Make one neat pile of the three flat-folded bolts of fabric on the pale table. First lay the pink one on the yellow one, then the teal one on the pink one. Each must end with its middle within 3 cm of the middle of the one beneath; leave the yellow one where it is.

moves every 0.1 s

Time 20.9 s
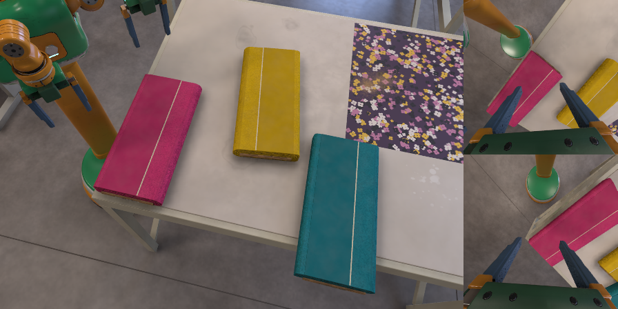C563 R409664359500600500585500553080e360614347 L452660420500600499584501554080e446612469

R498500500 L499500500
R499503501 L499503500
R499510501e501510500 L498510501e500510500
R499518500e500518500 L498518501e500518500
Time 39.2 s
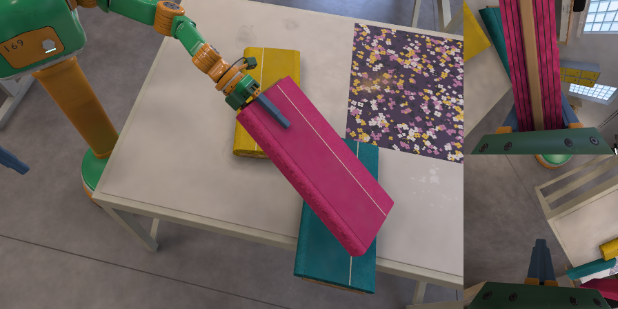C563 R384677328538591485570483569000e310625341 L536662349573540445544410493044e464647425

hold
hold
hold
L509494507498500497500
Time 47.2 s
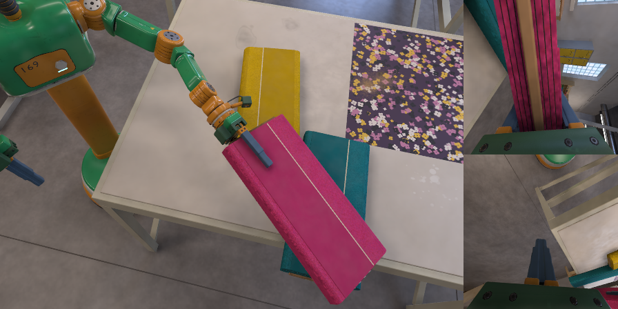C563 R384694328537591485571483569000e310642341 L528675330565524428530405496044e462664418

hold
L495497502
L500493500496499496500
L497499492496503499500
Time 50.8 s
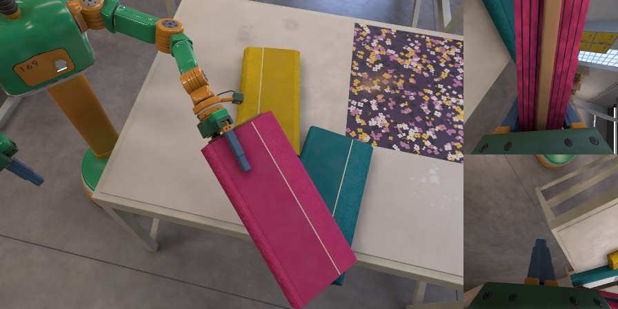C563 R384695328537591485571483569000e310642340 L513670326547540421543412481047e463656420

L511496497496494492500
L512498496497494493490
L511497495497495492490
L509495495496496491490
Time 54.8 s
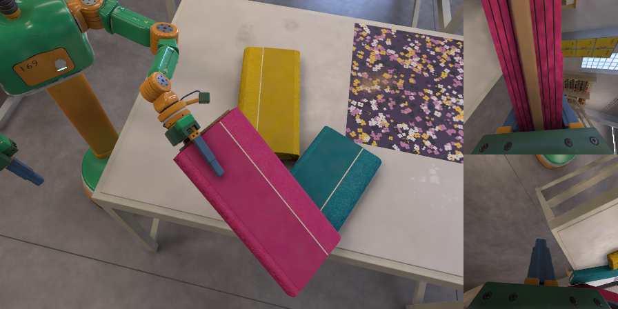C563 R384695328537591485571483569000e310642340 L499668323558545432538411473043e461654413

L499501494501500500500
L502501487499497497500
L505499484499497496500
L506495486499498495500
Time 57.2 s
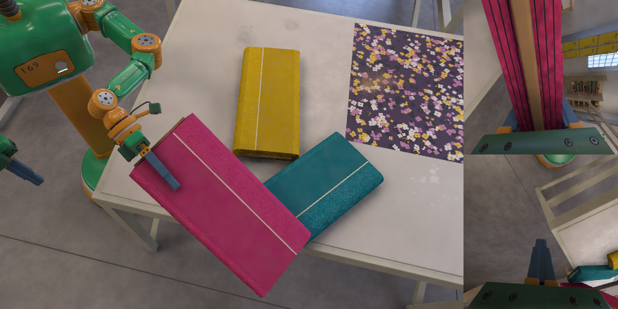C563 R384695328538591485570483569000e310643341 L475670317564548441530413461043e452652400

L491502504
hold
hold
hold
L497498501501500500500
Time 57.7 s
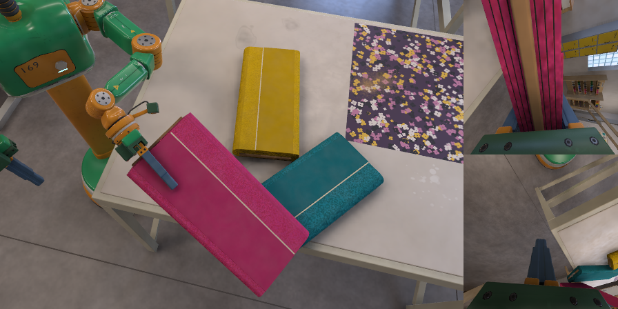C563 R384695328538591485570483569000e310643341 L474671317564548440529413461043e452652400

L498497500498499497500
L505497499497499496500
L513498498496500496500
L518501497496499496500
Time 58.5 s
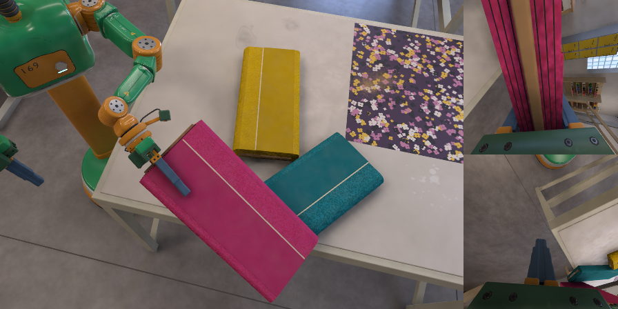C563 R384695328538591485570483569000e310643341 L481673314565548440531412464044e452653400

L496498505502499502500
L492499509502501502500
L489499513501502503500
L486500517501503503500
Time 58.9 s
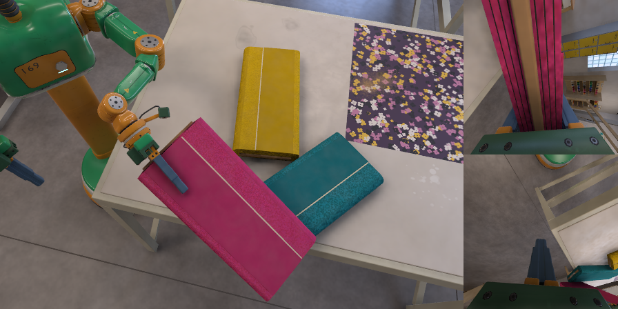C563 R384695328538591485570482569000e310643341 L479673316563547439530412463043e454654402

L484502518503504502500
L483503520504504502500
L483503521505505502500
L483503522505505502500
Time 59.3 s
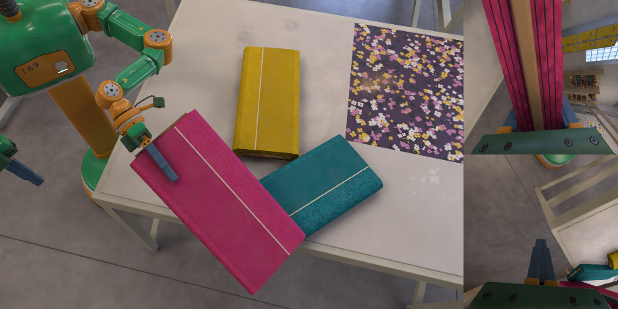C563 R384695328538591485570482569000e310643341 L473673323560546434526411462043e458655408

L484503523505505502500
L485504523506505502500
L485504523506505502500
L485504524506505502500
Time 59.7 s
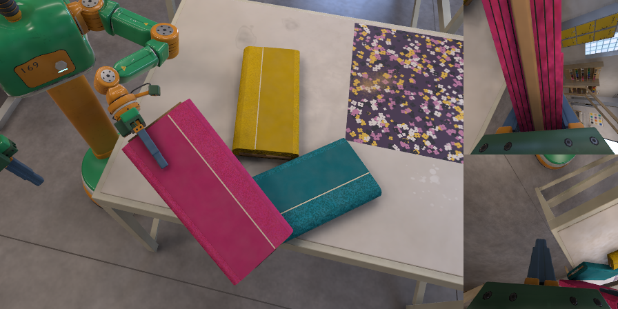C563 R384695328538591485570482569000e310643341 L467673332556545430521411460043e462656415

L486505524506506502500
L486505525506506502500
L487504524507505502500
L489504522507505502500
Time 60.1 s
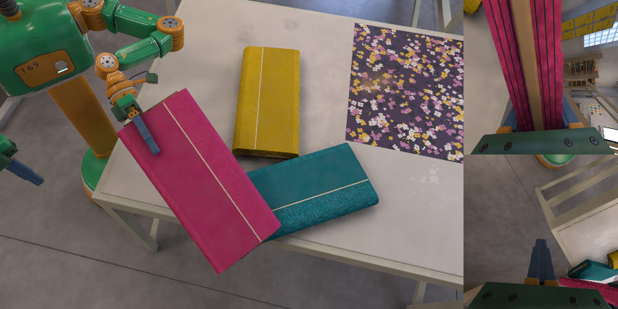C563 R384695328538591485570482569000e310643341 L462674341551544426515411458043e464657423

L491505520507504502500
L493505517506503502500
L494505514506502503500
hold
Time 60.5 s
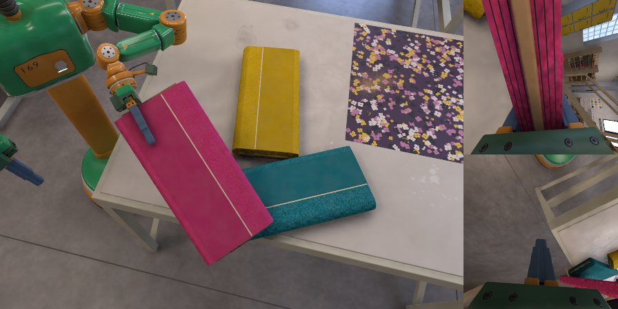C563 R384695328538591485570482569000e310643341 L460675346548543424512411457043e466657429

hold
L498503503
hold
hold
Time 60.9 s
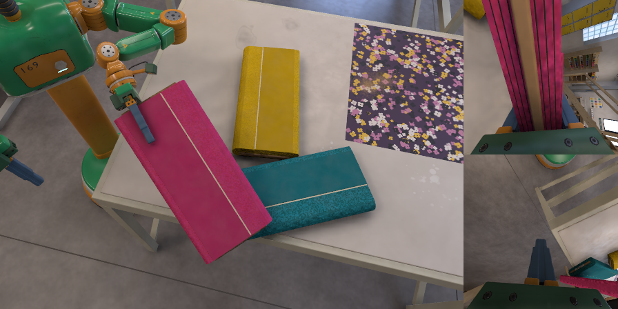C563 R384695328538591485571482569000e310643341 L459675347548543424511411457043e466657429

L498500502503499501500
L499496500500498500500
L509490497500500499500
L521485496501501498500
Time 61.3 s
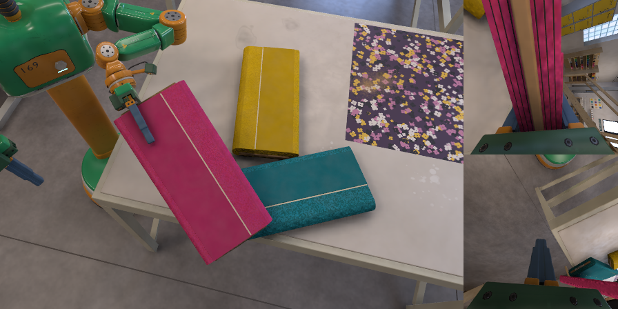C563 R384695328538591485570482569000e310643341 L460674346547545424512411456043e466656429

L529484496502500498500
L530485496503498497500
L521490498502496496500
L509494502502495497500
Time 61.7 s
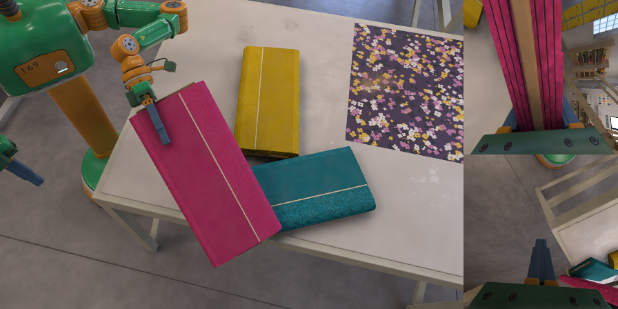C563 R384695328538591485571482569000e310643341 L470670344542552426515415449043e466653433

L501496504502497499500
R498499502 L497497506503500501500
L495497510503501502500
L494497513504503502500
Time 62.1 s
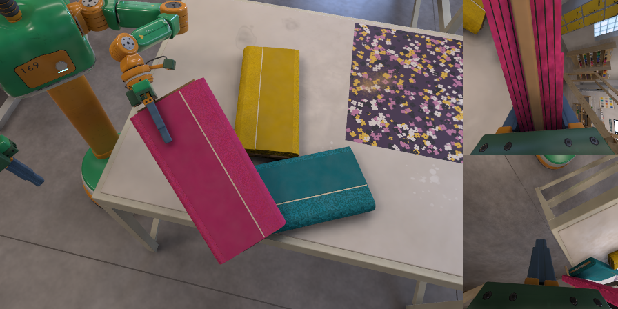C563 R384695328537591485570483569000e310643341 L470669345544553427514416448043e466652433

L493497516505504501500e500493508
L492498518506504501500e499490508
L492498519506504500500e499492509
L492498520506505500500
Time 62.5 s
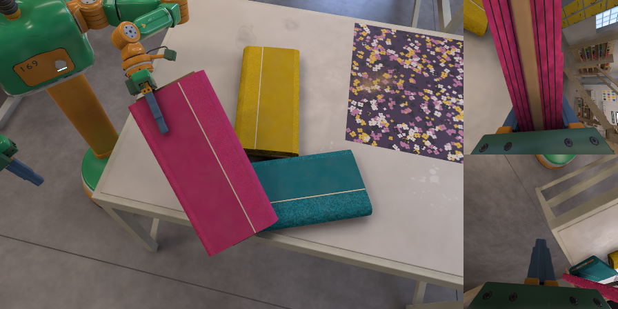C563 R384695328537591485570483569000e310642341 L468668351539554425511417445043e466650440

L492497521507505500500
L492498522508505499500
L493498521508504499500
L495499520507504499500
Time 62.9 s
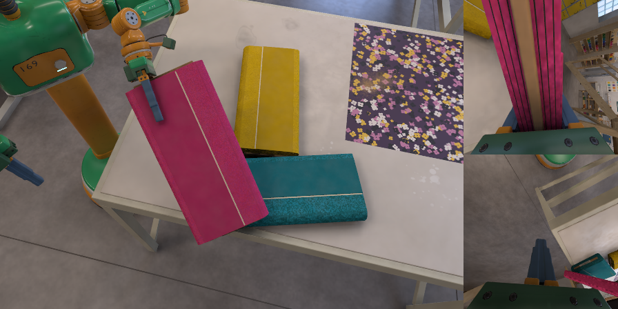C563 R384695328538591485570482569000e310642341 L464666359533557424503419441043e465649448

L496499518506503500500
L497499515506502500500
L498500509506501500500
hold
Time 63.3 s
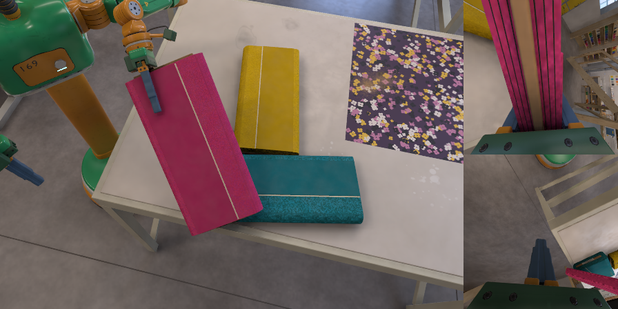C563 R384695328538591485570483569000e310642340 L463665364530558424500421439043e464649453

hold
hold
L499496502501499499500
L499491499497498497500
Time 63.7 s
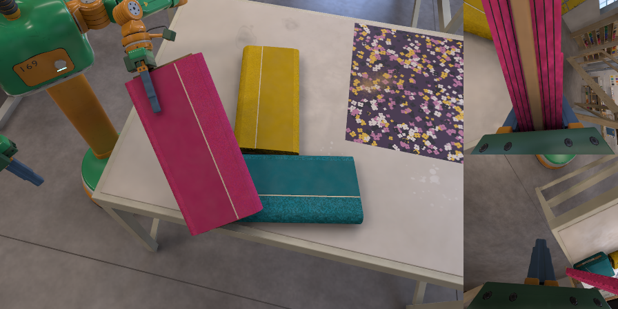C563 R384695328537591485571483569000e310642340 L463665364530558424500421439043e464649454

L502484494495499497500
L506480488493500496500
L511486482487502495500
L517497481485501495500
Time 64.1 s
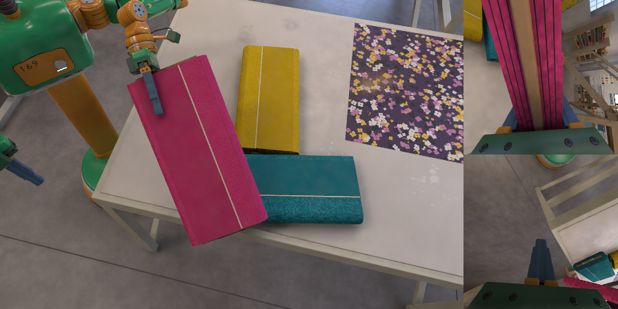C563 R384695328538591485571483569000e310642341 L467661358529549418497414448044e465649451

L522509481485501497500
L524516481486502499500
L525519480484502497500
L525521483487501499500
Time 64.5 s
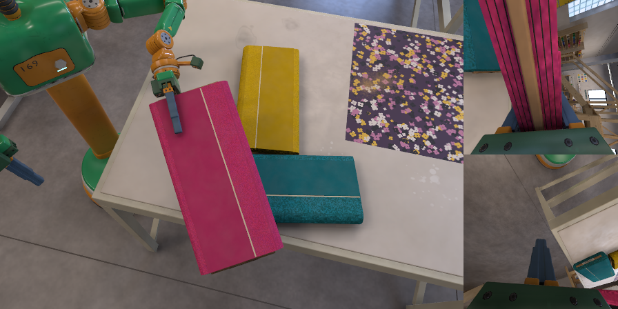C563 R384695328537591485571483569000e310642341 L479669348526530408496405468044e464653455

L520517491487502499500
L516514500488501498500
L510511507489501496500
L504510511492502496500
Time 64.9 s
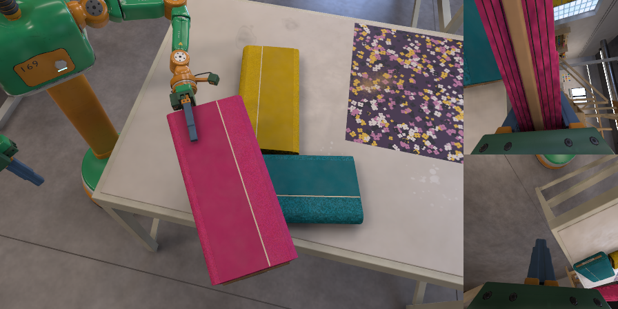C563 R384695328537591485570483569000e310642341 L487675347524513404495401485045e463659455

L500508511494502497500
L500505511495501497500
L501502509493500496500
L503502513491500496500
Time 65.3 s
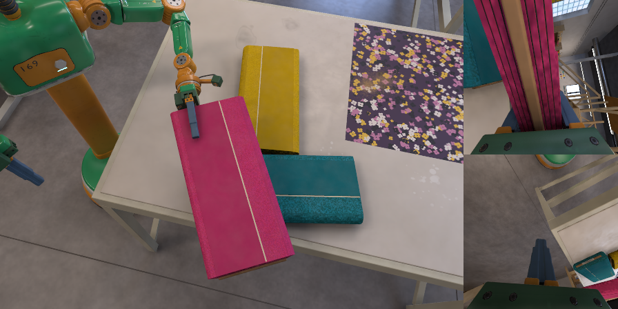C563 R384695328538591485571483569000e310642341 L487679351521507402493401491045e460666459

L507503522489499495500e466563507
L510503529488497494500
L511506535488496495500
L510504538487496496500
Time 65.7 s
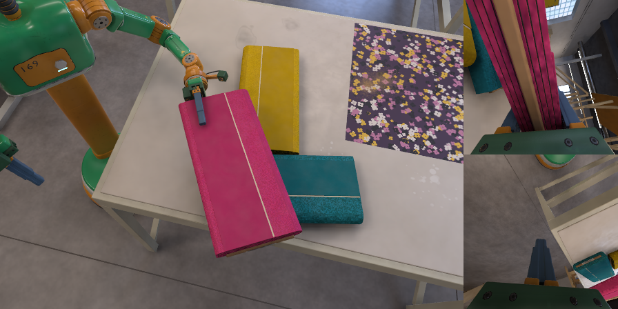C563 R384695328537591485570483569000e310642341 L492683365523493403489401504046e445689461

L509505542490498497500
L508505544493498498500
L508505544495498499500
L508505544497498500500
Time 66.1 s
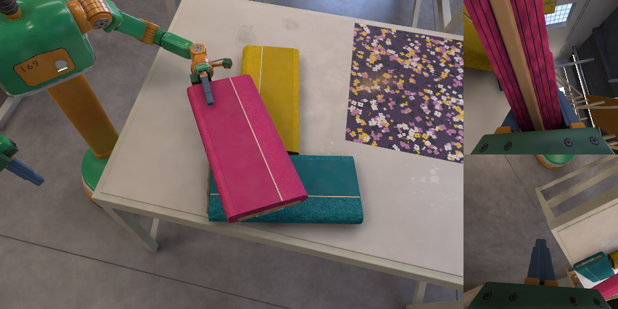C563 R384695328538591485570483569000e310642341 L496689385524490404490401508046e435694464

L508504545498498501500
L509505545499497501500
L508504545498499500500
L508504544498499500500
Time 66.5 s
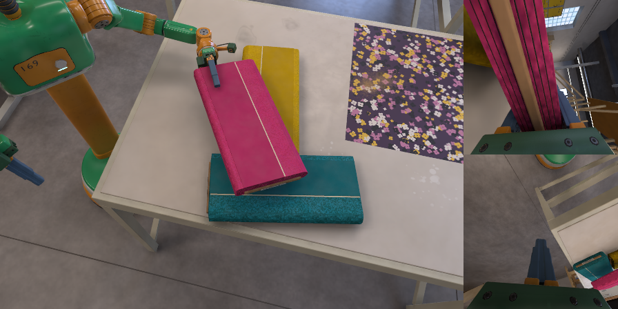C563 R384695328538591485570483569000e310642341 L499694406526495403496400504046e433690471

L508504543498497500500
L508504541498497500500
L507502536497498499500
L506500530497499499500
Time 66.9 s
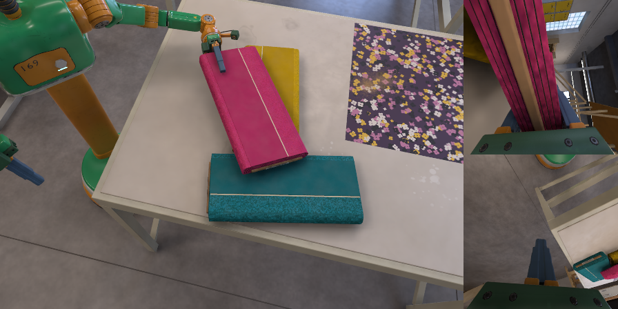C563 R384695328538591485570483569000e310642341 L502699423528500404501400500046e435686474

L504497520
L501495508
L500494500497498497500
hold
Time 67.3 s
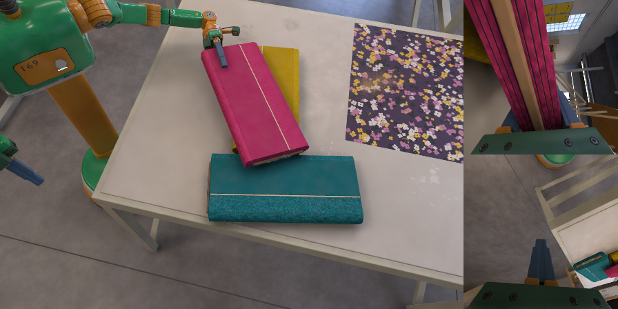C563 R384695328537591485571483569000e310642340 L503699427529500404501400500045e438684473

hold
hold
L498494500495500497500
L498495500495500496500
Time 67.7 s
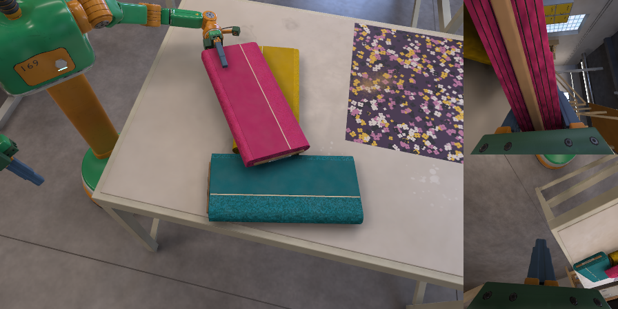C563 R384695328537591485571483569000e310642340 L503699427529499404501400501046e438684473

L499497500495499493500
L501500501497498491500
L502503502497498491500
L502505503498498493500
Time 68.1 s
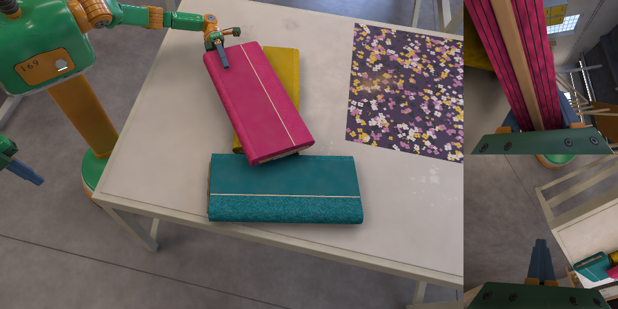C563 R384695328537591485571483569000e310642341 L505701428531497405493400501046e440685471

L500505501498499498500
L498504500498499502500
L496501499497500503500
L496503499500500506531
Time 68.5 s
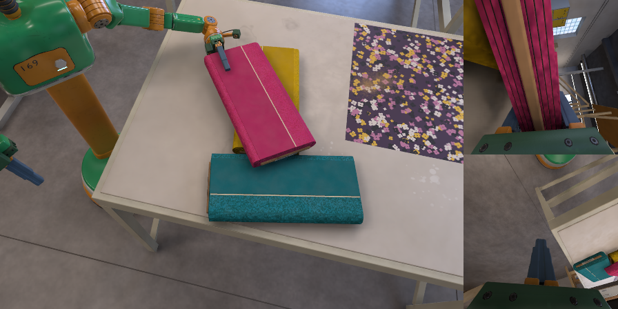C563 R384695328538591485571483569000e310642341 L506704428533499406497400500044e441685470

L496502500500501505500
L497502500
hold
L497500500500500500500
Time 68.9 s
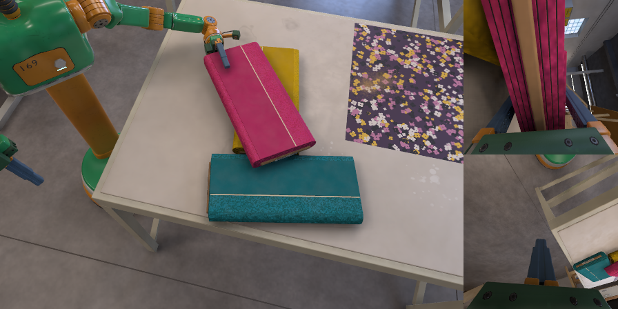C563 R384695328537591485571483569000e311642340 L505705428532499405500400501076e441685470

L487501503500496500500
L476500507500491500500
L469498509499489499500
L468497509499489499500
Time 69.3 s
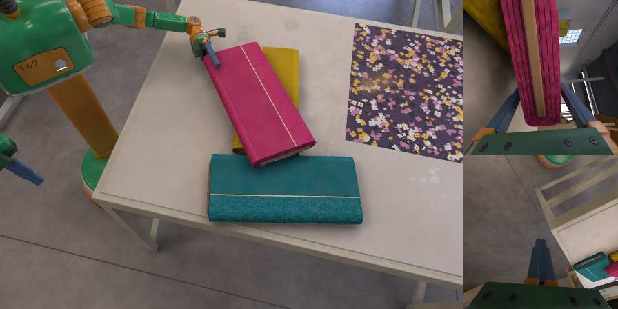C563 R384695328537591485571483569000e311642340 L496705431544500410500400500076e424689476

L470499507499489500500e448507502
L471499506499489500500
L470499505499489499500
L471499505499490499500
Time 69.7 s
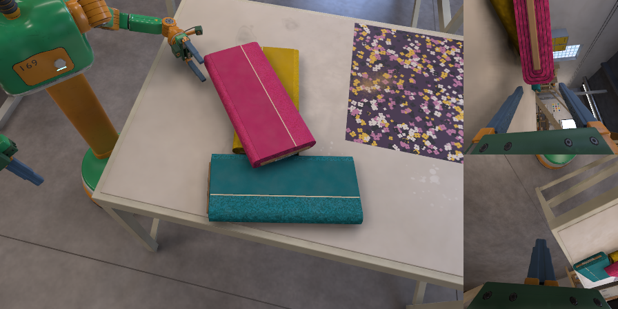C563 R384695328537591485571483569000e311642340 L483705434559500420500400500076e402691475

L482498503499494500500
L493499501
hold
L500501500500501500460
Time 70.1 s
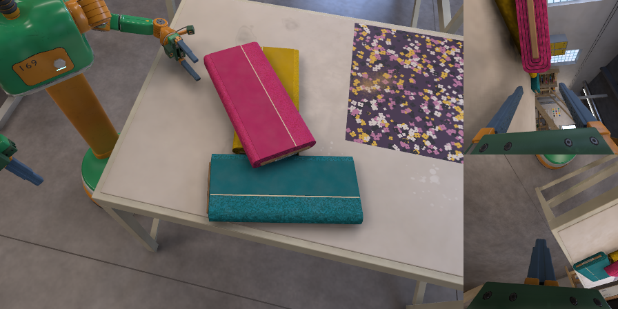C563 R384695328538591485571483569000e311642340 L480704434562500422500400500076e395690473

L500500500500500500460
L499500500500500499460
L499500500500500499463
hold
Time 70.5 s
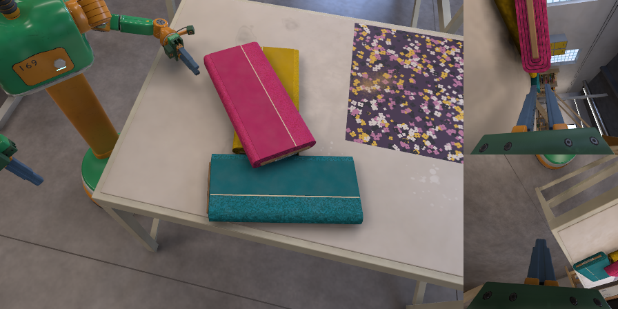C563 R384695328538591485570483569000e311642340 L480704434562500422499400500016e395690473

hold
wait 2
L508500498499498500500
L516500496499496500500
L519500501500495500500
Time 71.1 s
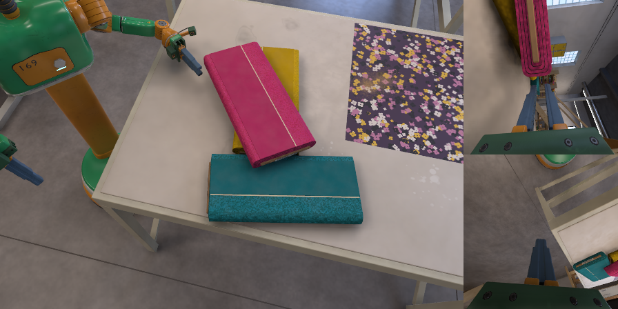C563 R384695328538591485570483569000e311642340 L483704433564499423499400501016e397691473

L518500509501494500500
L517500514501494500500
L518500515500493500500
L519501515500493500500
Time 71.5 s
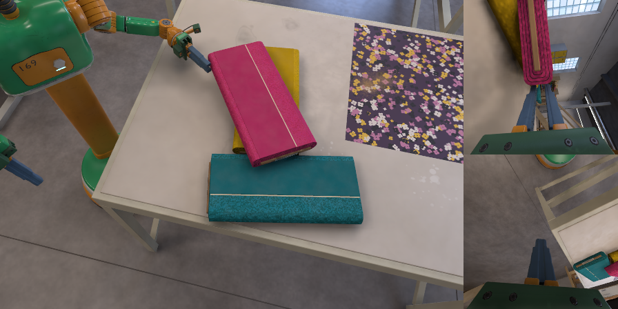C563 R383695328538591485570482569000e311642340 L489704437569499428499400500016e400692473

L520501515500493500500
L520501515500493500500
L519500514500494500500
L519500514500494501500
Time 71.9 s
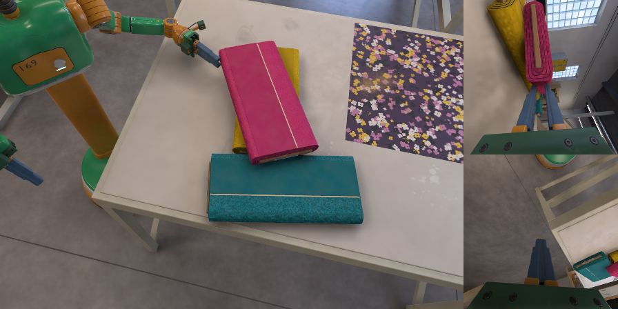C563 R384695328538591485570482569000e311642340 L498704444576499435499400500016e404693473

L519501514500493501500
L519501514500493500500
L518500513500494500500
L512500509500496500500
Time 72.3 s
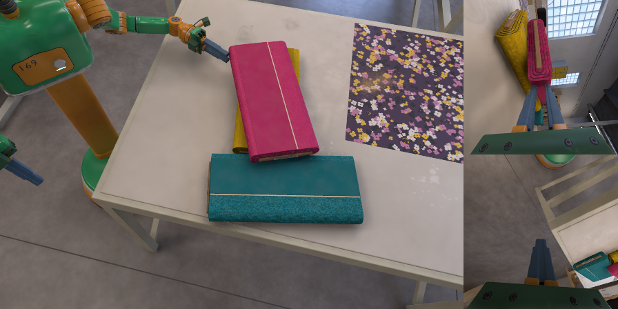C563 R384695328538591485570482569000e311642340 L504704449581499441499400501016e408693473

hold
L501501501
hold
L501501500500499500500
L506500501500498500500
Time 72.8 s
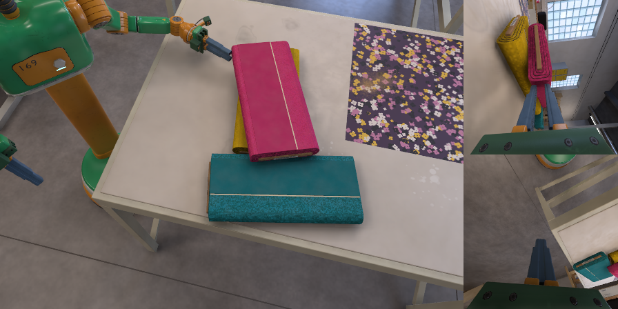C563 R384695328538591485570482569000e311642340 L506704451583499444499400501016e409694473

L512500502500497500500
L516500503500496500500
L517501504500496501500
L516501504500497501500
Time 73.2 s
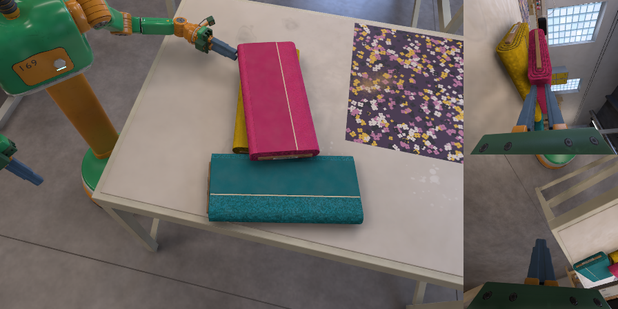C563 R384695328538591485570482569000e311642340 L512704452585499448499400501016e413694473

L513499504501497501493
L499494503502498502500
L484490499502498504500
L480485483495498505500
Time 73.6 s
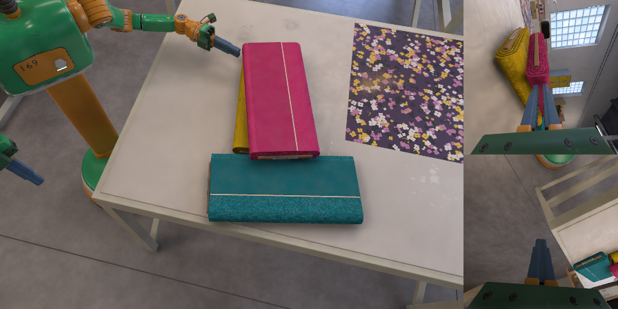C563 R384695328537591485571483569000e311642340 L513702453587503450503400499008e411691476

L485482465486497505500
L492481455482497506500
L497482451482497507503
L501483450482497508503
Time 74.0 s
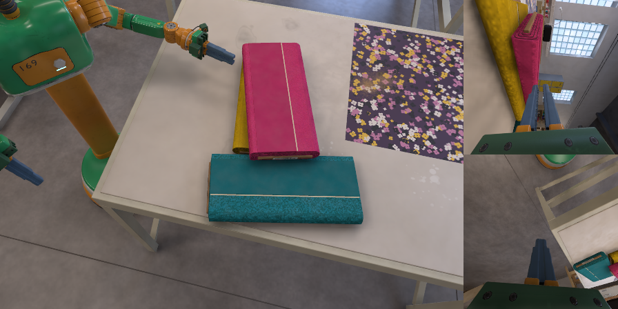C563 R384695328538591485571483569000e311642340 L509695436589500455511403521011e407690477

L503485450483497509489
L506487450484497510500
L509489451485497511500
L511491452486497513500
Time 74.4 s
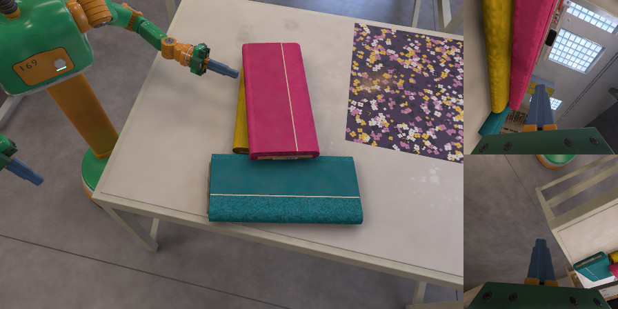C563 R384695328538591485571483569000e311642340 L513690415592502460521413544000e422690475

L512492452487497514500
L513493454487497514500
L514494456487497514500
L514496458488498514500
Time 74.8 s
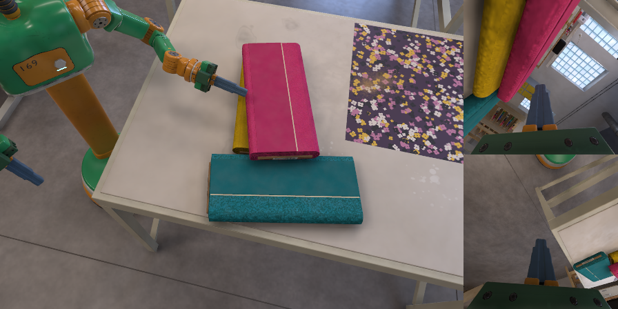C563 R384695328538591484571483569000e311642340 L519688395592512464534429562000e440693460

L514497460489498514500
L514498461489498515500
L513498461488498516500
L512499461489498516500
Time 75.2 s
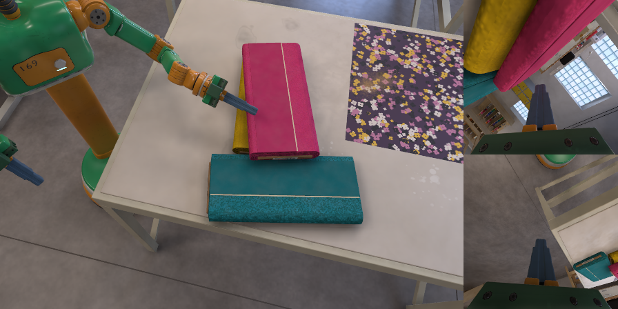C563 R384695328538591484571483569000e310642340 L525688381590524465543447573000e449693441

L511500463489498515500
L510502463489498515500
L509503464489498516500
L508504464490497516500
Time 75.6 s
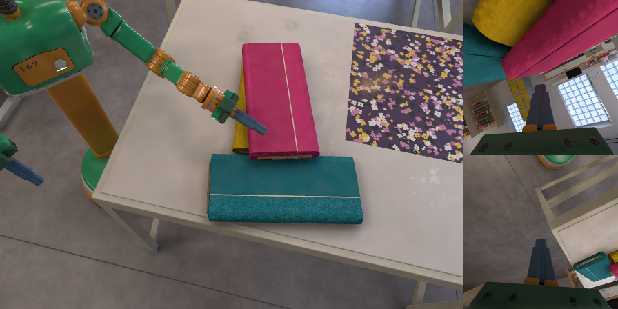C563 R384695328538591484571483569000e310642340 L531689363584540463549473583000e452686422

L507505464490497516500
L504507464490497516500
L502508467491498515500
L499505479494499510500
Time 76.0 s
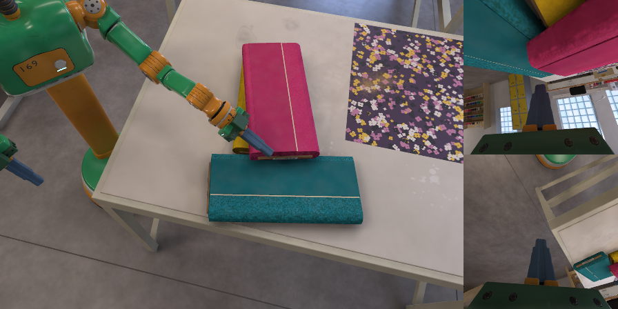C563 R384695328538591484571483569000e310642340 L533693349576552461549493587000e453673407

L498500492
hold
hold
hold
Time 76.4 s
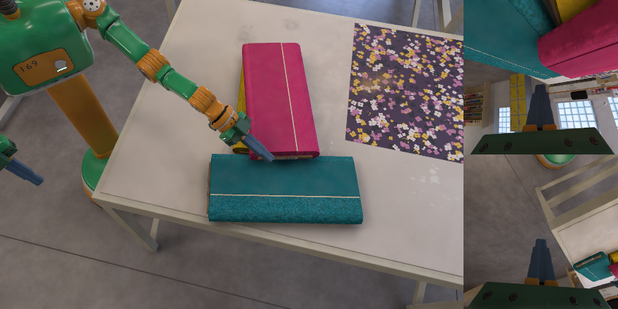C563 R384695328538591485570483569000e310642341 L532693345573555459549500587000e453670405

L499500501
L499505502
L498515503500501500500
L498519504500502500500
